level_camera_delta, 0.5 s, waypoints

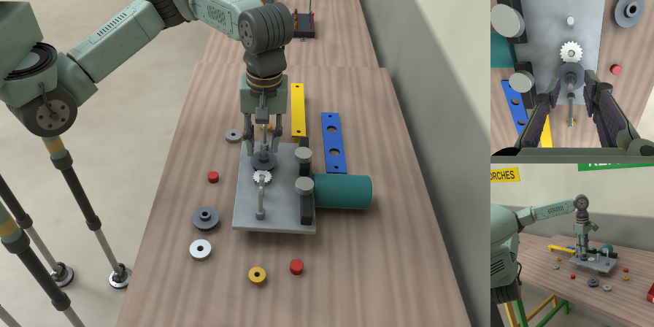R 28 543 599, 0 100 0, -100 0 8, 36. Base. Camera 670, -1 71 71, 100 1 0

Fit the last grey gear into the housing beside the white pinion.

R440491448500500500500 B500500500
